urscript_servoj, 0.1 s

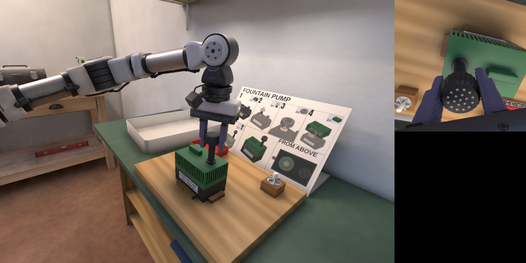R joints -12 103 82 76 79 101 85, 763 -269 1036, 0 1 -100, -48 88 1, 39. Torso joints 617. Base. Camera 465 -595 1259, 56 73 -39, 81 -59 4
servoj([-0.2057, 1.8024, 1.4286, 1.3264, 1.3813, 1.7694, 1.4821])
rq_move(165)
set_torso([0.617])
set_base([0.000, 0.000, 0.0000])

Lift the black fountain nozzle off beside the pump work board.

servoj([-0.2121, 1.8255, 1.4565, 1.3323, 1.3545, 1.7417, 0.9486])
rq_move(187)
set_base([0.000, 0.000, 0.0003])
